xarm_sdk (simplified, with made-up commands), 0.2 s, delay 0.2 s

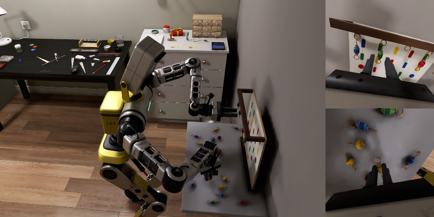R 429 -174 34, 4 0 -100, -86 -51 -3, 14. L 551 48 291, 100 -1 -5, -1 -100 0, 30. Base. Camera 333 -1134 1205, -10 79 -61, 99 11 -3
right.set_servo_cartesian([429.1, -173.6, 33.9, -178.2, -1.0, -59.2])
right.set_gripper_position(109)
left.set_servo_cartesian([550.7, 48.0, 291.1, 176.4, -86.9, 3.1])
left.set_gripper_position(233)
base.move(0.0, 0.0, 0.0)

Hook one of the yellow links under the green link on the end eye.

right.set_servo_cartesian([436.8, -171.9, 64.6, -169.5, -3.4, -72.3])
right.set_gripper_position(72)
left.set_servo_cartesian([516.2, 54.8, 256.0, 176.0, -71.9, 3.4])
base.move(-0.2, 0.0, 0.0)
